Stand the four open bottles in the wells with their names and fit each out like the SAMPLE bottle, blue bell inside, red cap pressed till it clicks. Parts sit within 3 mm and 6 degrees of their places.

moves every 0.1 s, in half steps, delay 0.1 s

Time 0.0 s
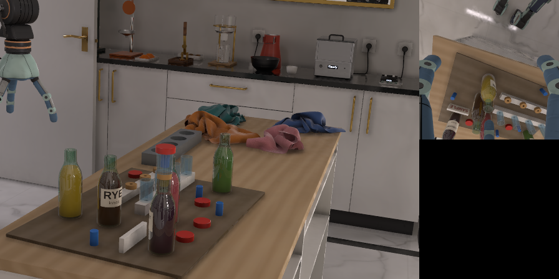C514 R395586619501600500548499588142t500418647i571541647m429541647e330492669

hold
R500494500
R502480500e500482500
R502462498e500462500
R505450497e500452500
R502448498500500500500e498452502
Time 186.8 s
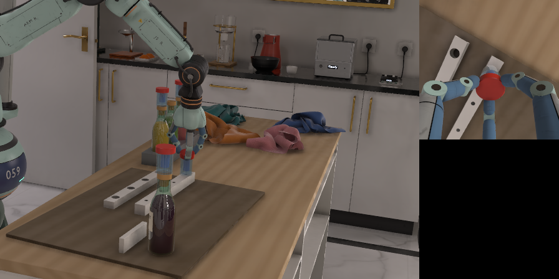C514 R494624692497597523592512462035t500476645i523514646m478513646e427509673

R498502512498500500500
R498502514486500498500t500528485i461480473m538481473
R498502512472500495500
R500504510465500494500
R501504506464500496500
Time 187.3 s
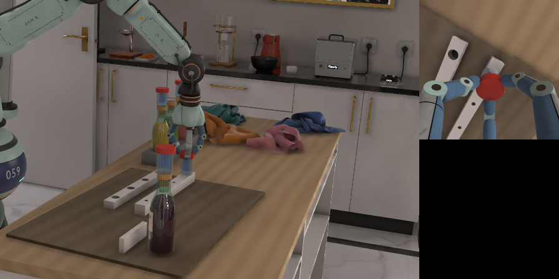C514 R493625694499600509592504461035t500477645i523514646m478514646e426508678

R502506500478500496500
R503504496492500499500
R501502496
hold
hold
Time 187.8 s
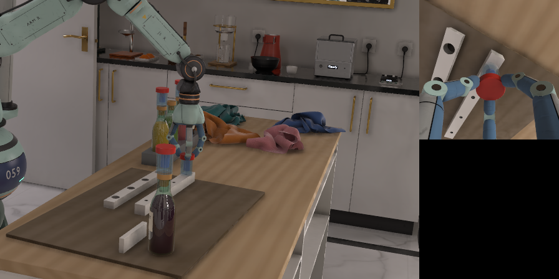C514 R493626694501600496592498461035t500477645i523514646m478514646e426509683

R500500500
hold
R500506500
R500510500
R500512500
R500514500
R500518500
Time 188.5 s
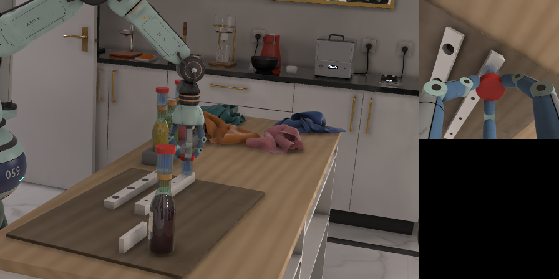C514 R493627694501600496592497461035t500477645i523514646m478514646e426509683

R500520500
R500520500t500529484i463478474m537478473
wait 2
R500510498
R500500498
R500480500
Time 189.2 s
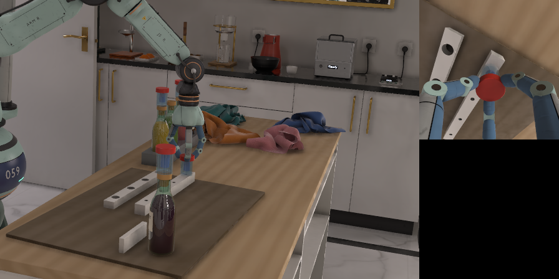C514 R493627694501600496592497461035t500477645i523514645m477513645e426510683

R500456502
R500440512
R500438524500498500500
R502442547
R502448567500498500500
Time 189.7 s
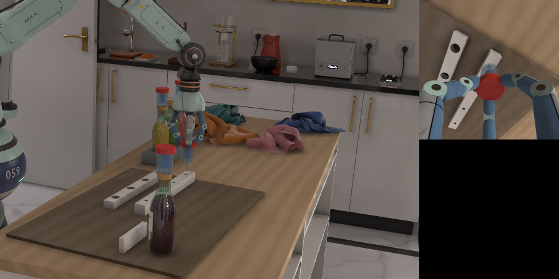C514 R494615697501600496592497462035t500476645i523513646m477513646e422504684

R501448584500496500500
R498448589
R494446588500496500500
R490446588500496500500
R488448587500496502500
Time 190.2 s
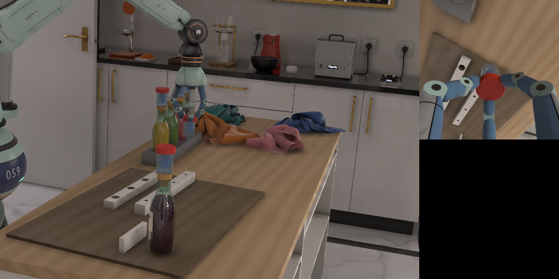C514 R493601718502600496593497465035t500476645i523513646m477513646e418502693

R486446591500496502500
R482446590500496500500
R478448588500496500500
R474454587500496500500
R472464590500496500500
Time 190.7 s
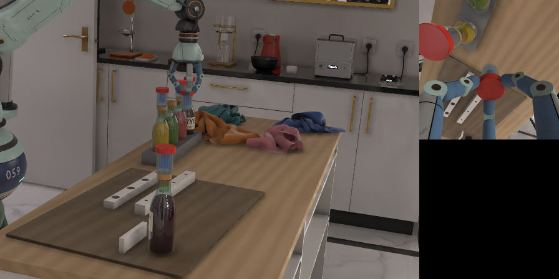C514 R489586743501600495595497468035t500476645i523513646m477513646e414503704

R467474594502496500500
R463482591502496500500
R464488579500496500500
R470492566500496500500
R477500549
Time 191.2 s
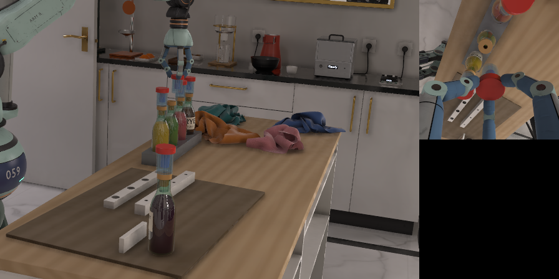C514 R480579767502600495596497472035t500476645i523513646m477513646e411507716

R484504532
R491504515
hold
hold
hold
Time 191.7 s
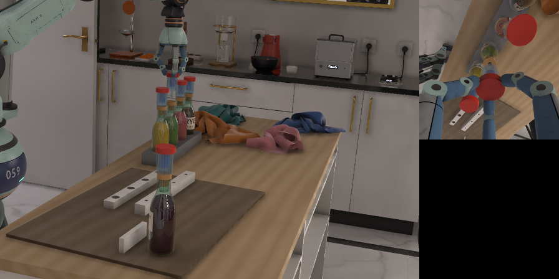C514 R476579775502600496596497473035t500476645i523513646m477513646e410509720

R500502500
R500504500
R500506500
R500508500
R500510500
R500510500
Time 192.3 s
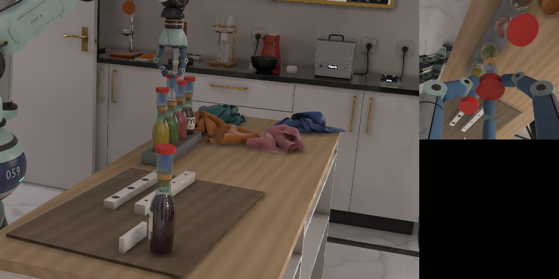C514 R476580775501600496596497473035t500476645i523513646m477513646e410509720

R500510500
R500510500
R500510500
R500510500
R500510500
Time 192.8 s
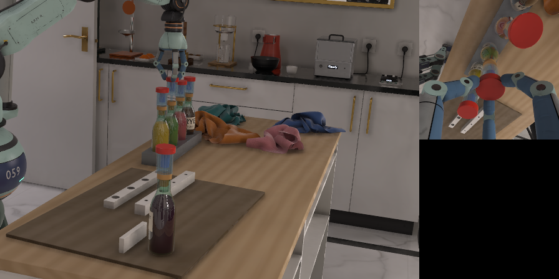C514 R476583775501600496596497473035t500476645i523513646m477513646e410509720

R500510500
R500510500
R500510498
R500510498
R500508500
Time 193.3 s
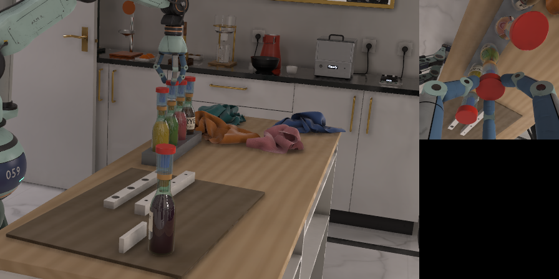C514 R476586775501600496596497473035t500476645i523513646m477513646e411510720

R500510500
R500510500
R500508500
hold
hold
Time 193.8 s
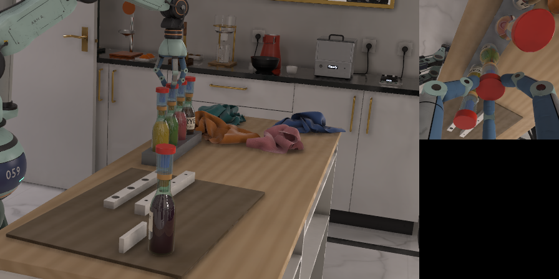C514 R476588774502600496596497473035t500476645i523513645m477513645e411510720

Rt500515494i479488490m521488490
R500502500500498500500t500499500i499500500m501500500
Rt500498500i502501500m498501500
R500500500500500500500t500496500i503502500m497502500
R498494500t500490500i509505500m491505500
R496484497t500476501i519510500m481511500
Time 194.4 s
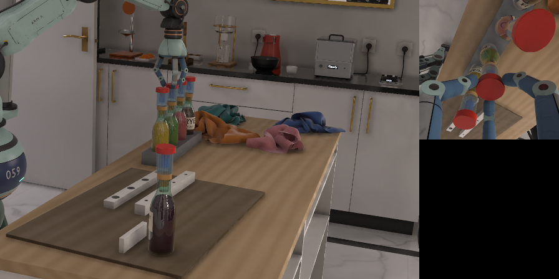C514 R476588774502600496596497473042t500473645i526515646m474515646e411510720

R490470490t500481501i515508500m484509500
R479460482m490506500
R459456468i503502500
R443458455
R435460446
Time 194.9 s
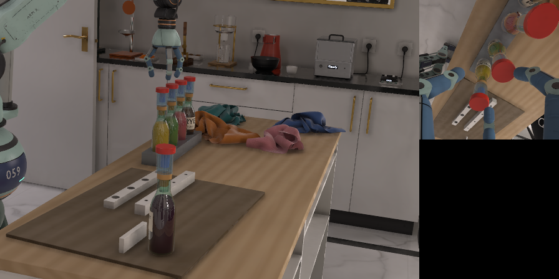C514 R469579769502600496596497473080t500452646i542524646m459524646e406501715

R429460443
R436464448
R449472458
R463480471
R475486481
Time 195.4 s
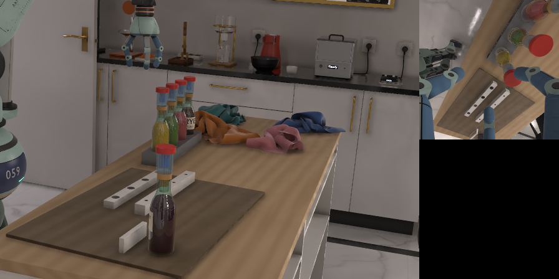C514 R453570756502600496596497473080t500452646i542524646m458524646e391484702

R490494490
hold
R500500500
hold
hold
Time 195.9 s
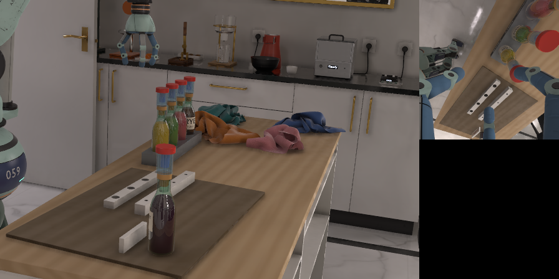C514 R451569754502600496596497473080t500452646i542524646m458524646e388482699

hold
hold
hold
hold
hold
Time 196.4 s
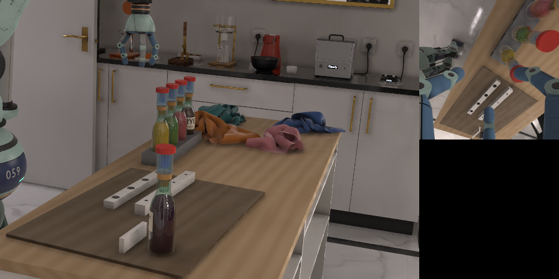C514 R451569754502600496596497473080t500452646i542524646m458524646e388482699

hold
hold
hold
hold
hold
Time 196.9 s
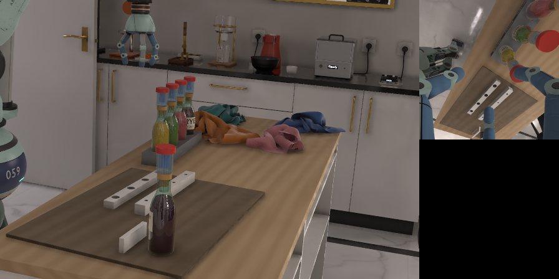C514 R451569754502600496596497473080t500452646i542524646m458524646e388482699

done
